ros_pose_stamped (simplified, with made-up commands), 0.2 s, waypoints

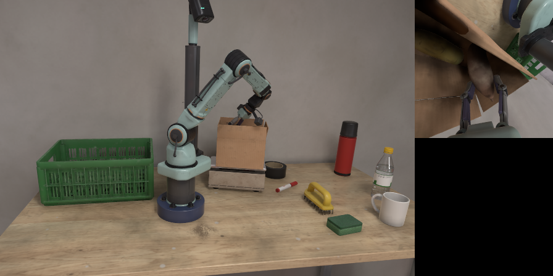R 19 283 256, -58 -18 -79, -7 -96 27, 38. Camera 630 -739 543, -56 79 -27, 81 59 3
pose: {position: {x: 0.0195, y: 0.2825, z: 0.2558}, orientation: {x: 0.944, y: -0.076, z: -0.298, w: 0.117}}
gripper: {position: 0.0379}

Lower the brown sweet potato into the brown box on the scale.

pose: {position: {x: 0.0195, y: 0.2825, z: 0.2168}, orientation: {x: 0.945, y: -0.076, z: -0.297, w: 0.116}}
gripper: {position: 0.0205}
